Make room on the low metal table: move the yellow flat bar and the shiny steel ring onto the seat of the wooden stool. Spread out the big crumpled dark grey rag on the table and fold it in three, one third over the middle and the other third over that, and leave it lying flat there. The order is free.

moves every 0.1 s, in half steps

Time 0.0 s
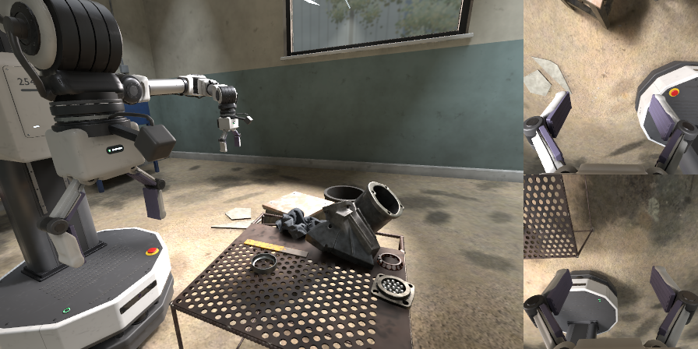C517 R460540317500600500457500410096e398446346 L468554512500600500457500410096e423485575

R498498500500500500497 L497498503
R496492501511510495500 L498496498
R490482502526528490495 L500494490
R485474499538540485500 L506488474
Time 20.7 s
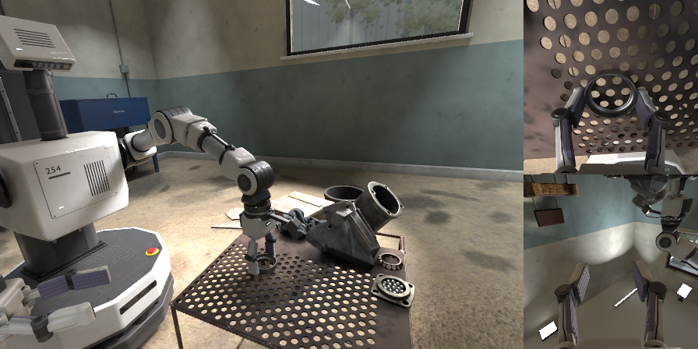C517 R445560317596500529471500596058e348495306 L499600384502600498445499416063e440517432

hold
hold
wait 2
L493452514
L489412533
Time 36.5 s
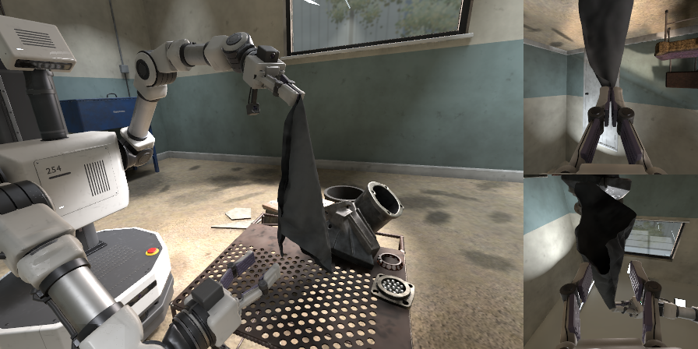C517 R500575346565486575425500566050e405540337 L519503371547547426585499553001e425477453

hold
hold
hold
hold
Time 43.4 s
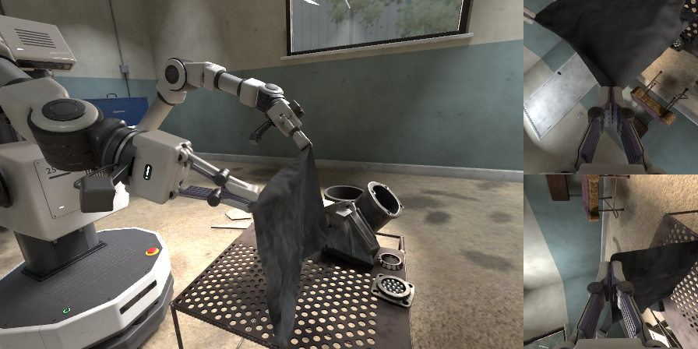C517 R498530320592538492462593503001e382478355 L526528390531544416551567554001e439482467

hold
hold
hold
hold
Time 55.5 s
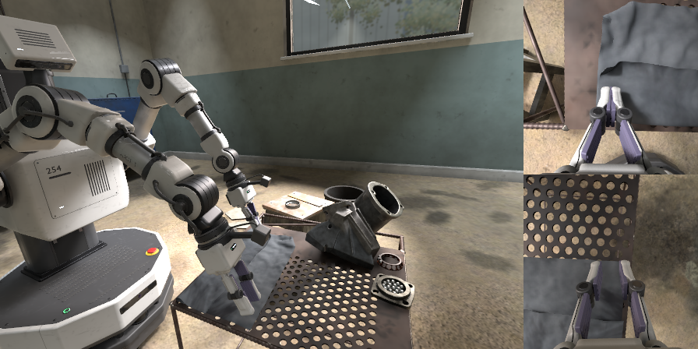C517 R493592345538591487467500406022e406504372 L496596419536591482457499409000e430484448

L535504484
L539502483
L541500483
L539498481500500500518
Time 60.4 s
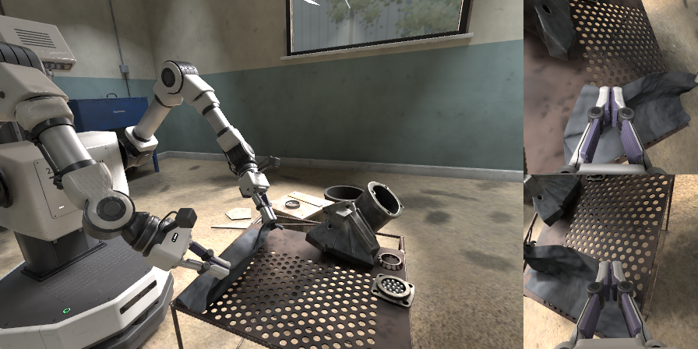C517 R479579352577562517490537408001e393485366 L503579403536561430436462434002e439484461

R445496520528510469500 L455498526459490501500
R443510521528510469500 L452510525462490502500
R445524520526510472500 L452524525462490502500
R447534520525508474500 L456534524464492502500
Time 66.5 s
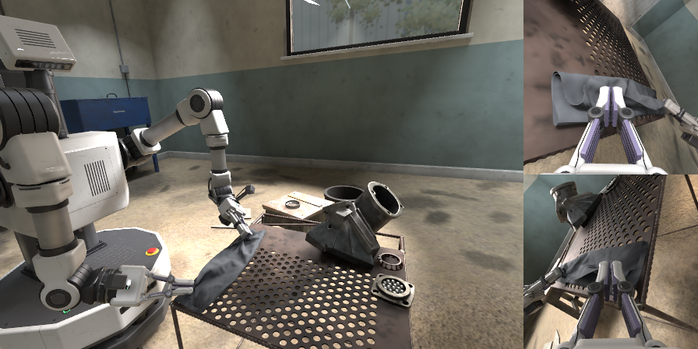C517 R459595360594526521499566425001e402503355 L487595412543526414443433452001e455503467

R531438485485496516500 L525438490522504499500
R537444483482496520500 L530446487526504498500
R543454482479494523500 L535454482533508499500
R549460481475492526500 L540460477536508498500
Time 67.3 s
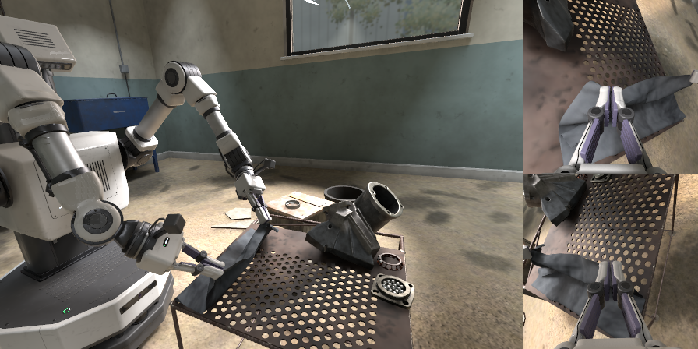C517 R478581352576562518491538408001e393485365 L502581404534562429435461435001e440485463

R547512481474494530500 L539512475539506501500
R541516483478502530500 L536516480537496502500
R534522486482510529500 L531522483534484505500
R528524490485518526500 L527524484530474506500
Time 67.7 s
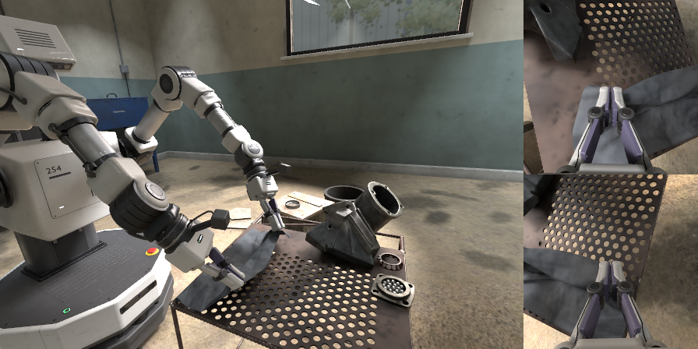C517 R488584349561579508486521403001e398491368 L510584399533579448436478426001e439489454

R526526490485522524500 L523526485530468506500
R525530490485524524500 L521528485530468504500
R526540490483518524500 L524540487530474504500
R526550490485510526500 L526550486528482506500
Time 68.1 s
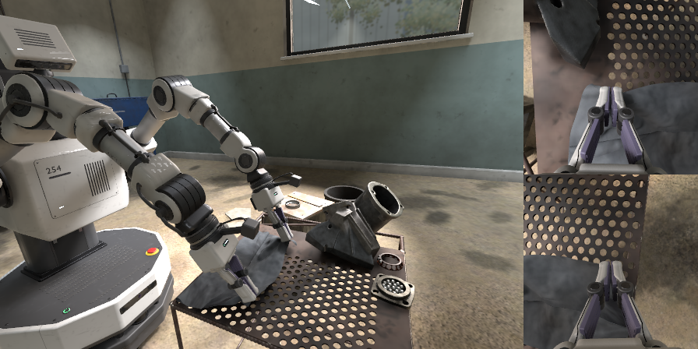C517 R494591347546588492470507405001e404501372 L515591396538588472453493412001e438498443

R518538490490506519500 L519538492520490506500
R507516494 L508516498
L498498502502498500500
hold
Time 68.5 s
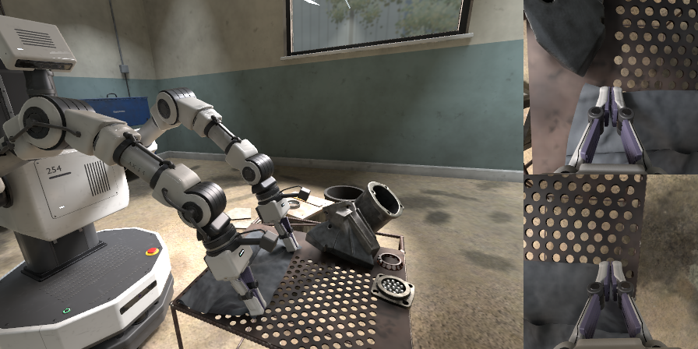C517 R496596346539591487467500406001e408508371 L518596395536591482457499410001e441505440

hold
hold
hold
L498496500
hold
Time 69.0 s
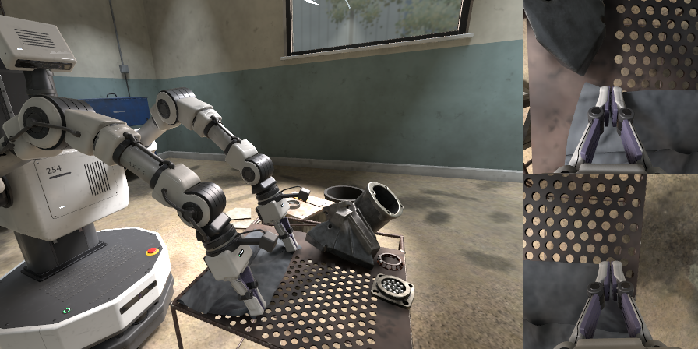C517 R496596346539591487467500406001e408508371 L518596395536591482457499410001e441505440

L498496500
hold
hold
L498508500
L498518502500500500510
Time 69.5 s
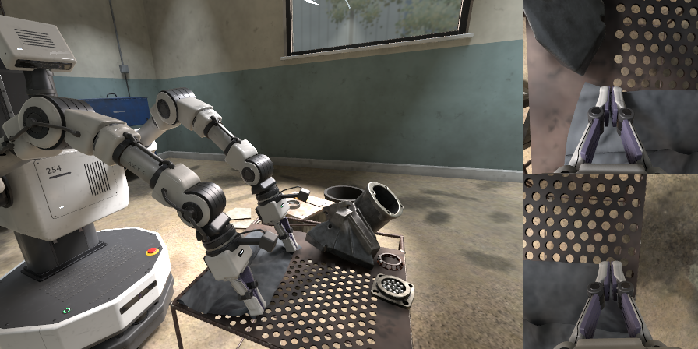C517 R496596346539591487467500406001e408508371 L518597395536591482457499410001e441505440

L499516506
L503506512500500500520
L503500514
L502498516
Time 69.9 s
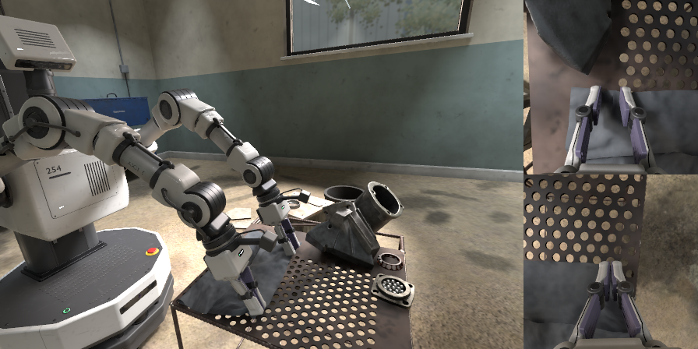C517 R496596346539591487467500406001e408508371 L518598397536591482457499410025e442506441

L492478518
L480458523
L467452526506502507500
R498496500498500500500 L457466530510506516500
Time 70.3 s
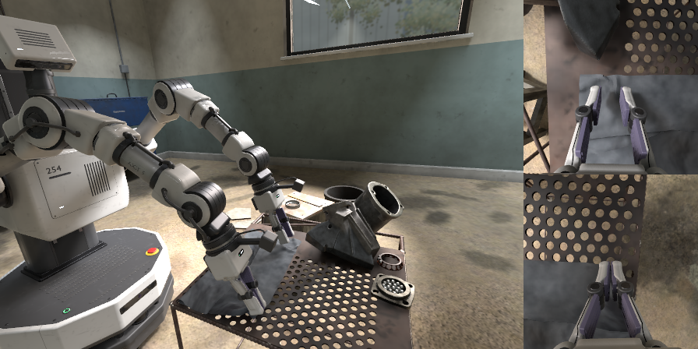C517 R496596346539591487467500406001e408508371 L514591401533593484456500410025e439498443

L450482534513510524500
L445490537516510527500
L441492538517510529500
L443494537517512531500
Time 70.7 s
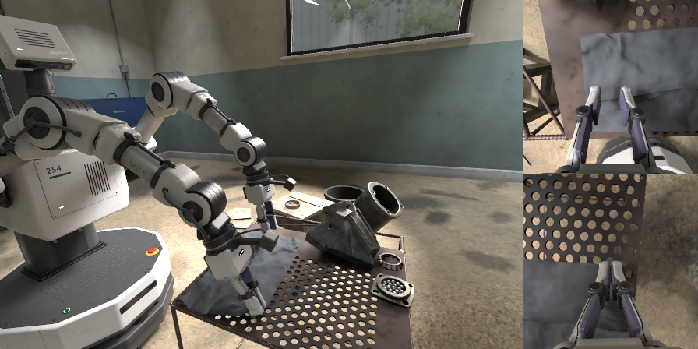C517 R496596346538591486467500406001e408508371 L503589409515599492450501413025e437493445

L443496537517512529500
L441502538514510526500
L439510538508506519500
L443514537504502509500
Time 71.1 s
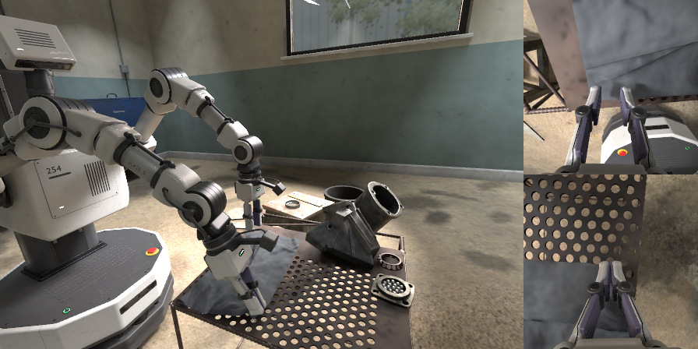C517 R496596346538591486467500406001e408508371 L491591416500600499445499416025e435490447

L462510525
L484504510
hold
hold
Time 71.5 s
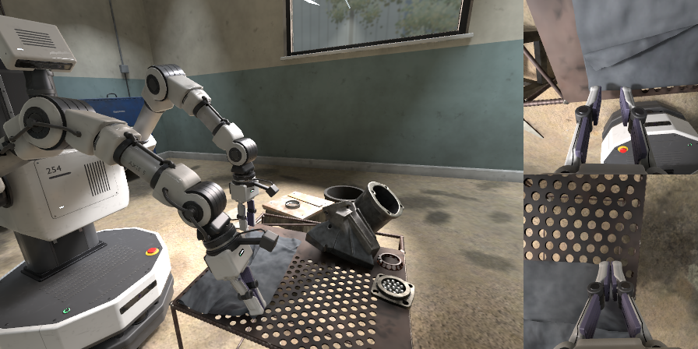C517 R496596346538591486467500406001e408508371 L488592419500600500445499416025e433488447

hold
L500500490500486500500
L500502480500470500500
L499504476500464500500
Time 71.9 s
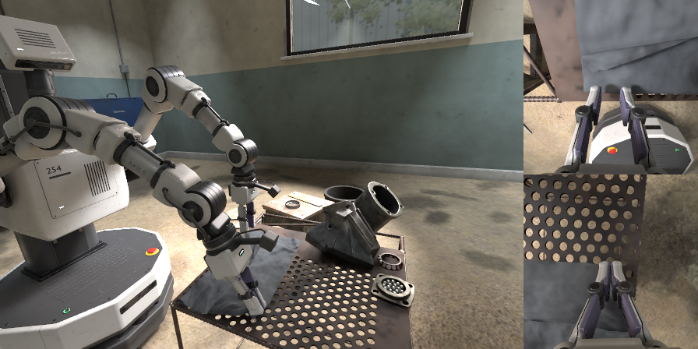C517 R496596346538591486467500406001e408508371 L488592416499600500457499410025e433489446

L499502478500464500500
R498498500 L500506480500464500500
L500510480500468500500
L504518483500480500500
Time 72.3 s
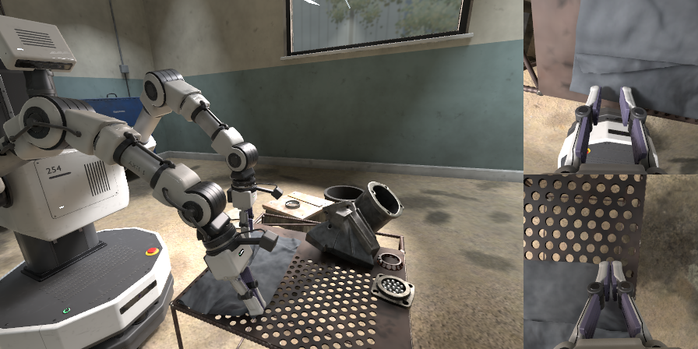C517 R496596346538591486467500406001e408508371 L488594411499600500479500402025e433492443

L511522487
L522516489
L530506489
L537500490
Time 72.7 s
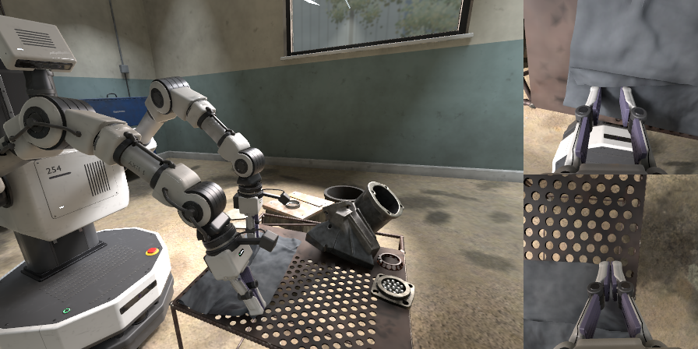C517 R496596346539591486467500406001e408508371 L493597409499600500480500402025e437497442

L539500489
L539500489
L533500493
L521498495
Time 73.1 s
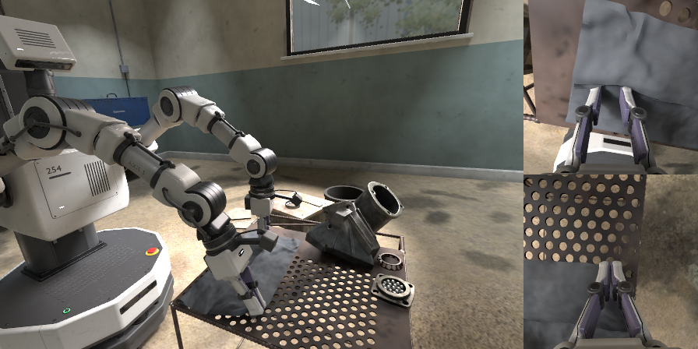C517 R496596346538591486467500406001e408508371 L501598407499600500480500402025e442503443

hold
hold
hold
L504500518500512498500
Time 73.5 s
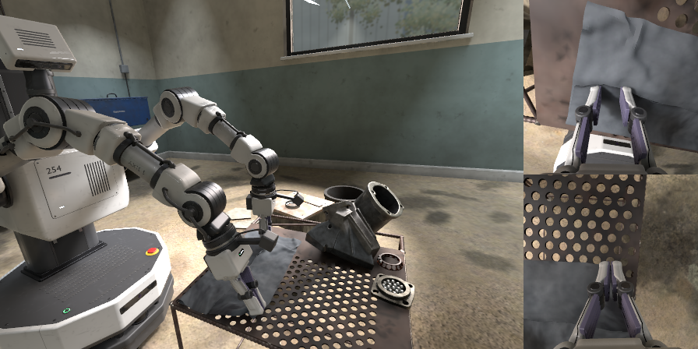C517 R496596346538591486467500406001e408508371 L501598407499600500479500402025e443504443

L514498534500522498500
L525496531499524494500
L536494516495518489500
L541488499494514481500
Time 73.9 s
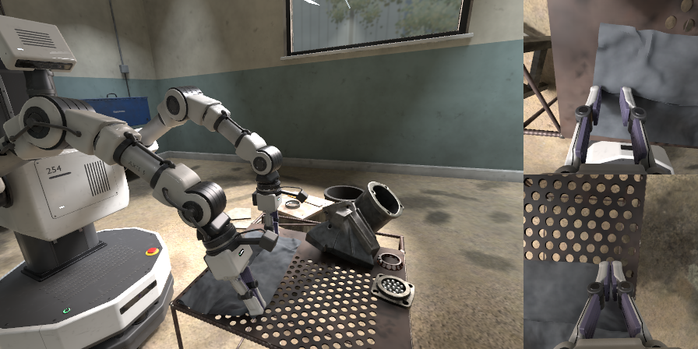C517 R496596346538591486467500406001e408508371 L507597412504600497465499406025e445503447

L541480489490510474500
L537476482487510468500
L538478477486508464500
L541490474486506464500
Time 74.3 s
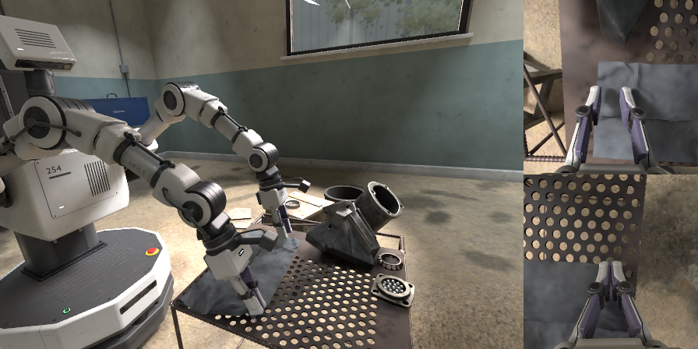C517 R496596346538591486467500406001e408508371 L516593408526596488459500409025e443500448

L543506472487504468500
L532524479490504482500
L520534487496502493487
L508524490
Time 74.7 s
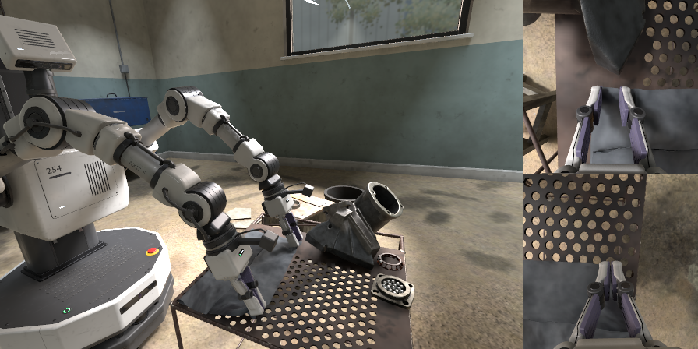C517 R496596346538591486467499406001e408508371 L522598404536592482457500410015e445504446

L499508488500498498477
L493502487
L493502489
L494502493
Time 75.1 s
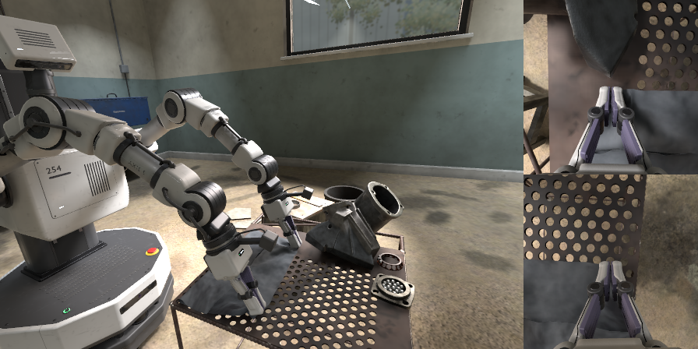C517 R496596346538591486467500406001e408508371 L521599402537591483458500409002e444505445

hold
L498500500
L498498500
L495490503
R498496500 L493478506
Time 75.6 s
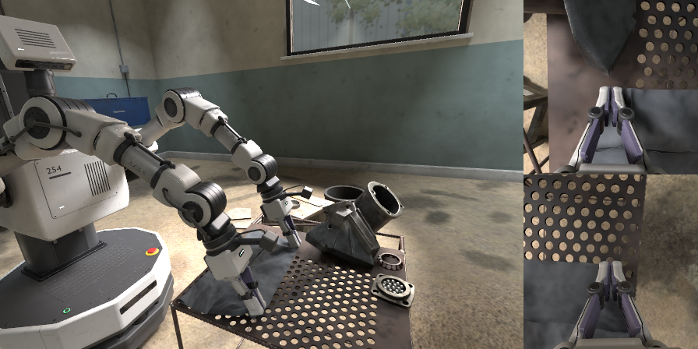C517 R496596346538591486467500406001e408508371 L521598402537591482458500409002e444504444

R496486501 L491468506
R494478501 L493468506
R494480501 L495480503
hold
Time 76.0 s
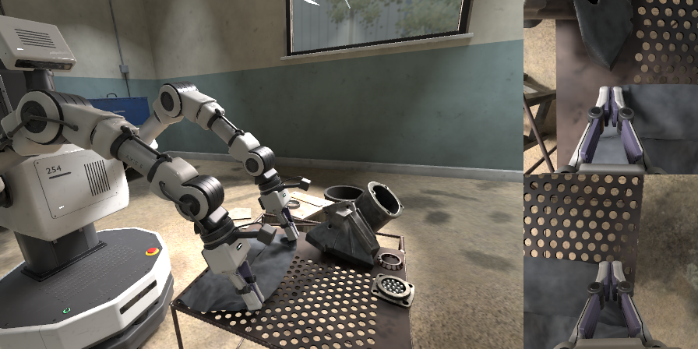C517 R496593346539591486467500406001e407506372 L520593403537591482458500409002e442500445

hold
hold
hold
R486480503506498488500 L493488508489506496500
R473462508511496477500 L487478513476512493500
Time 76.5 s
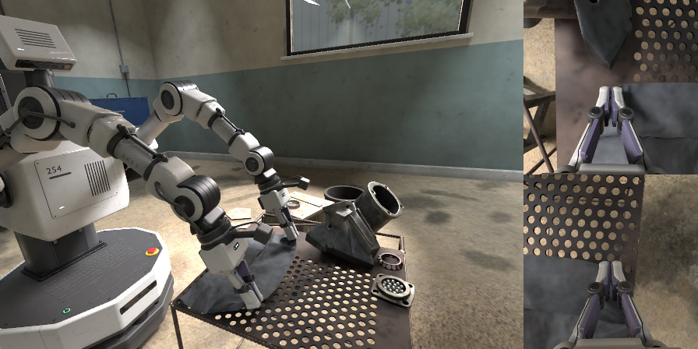C517 R494591346543590489468504405001e406504372 L519592404537590477455496411002e442499446

R465452510512490473500 L481470516471518490500
R465462510513484475500 L479472517474522492500
R467472509513480475500 L479476515474528494500
R467472509515476474500 L479478515472532494500
